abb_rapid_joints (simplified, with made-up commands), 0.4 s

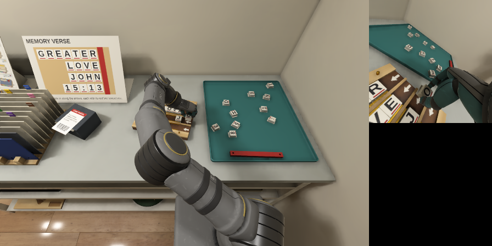R joints -69 57 -61 79 11 80 119, 488 140 66, 15 -4 -99, -20 -98 1, 12, tips 13 22 104, 13 55 105, 6 37 53. Torso joints 449. Base. Head 0 53. Camera 14 160 634, 61 0 -79, 0 -100 0
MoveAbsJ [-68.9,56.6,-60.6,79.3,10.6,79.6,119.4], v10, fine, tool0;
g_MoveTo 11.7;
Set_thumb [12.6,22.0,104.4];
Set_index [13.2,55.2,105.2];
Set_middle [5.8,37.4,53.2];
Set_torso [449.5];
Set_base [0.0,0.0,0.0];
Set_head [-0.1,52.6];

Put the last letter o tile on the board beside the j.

MoveAbsJ [-68.6,57.6,-59.9,79.8,11.3,78.5,119.8], v10, fine, tool0;
g_MoveTo 0.0;
Set_thumb [14.6,35.0,101.4];
Set_index [14.8,43.3,101.6];
Set_middle [5.8,37.5,53.2];
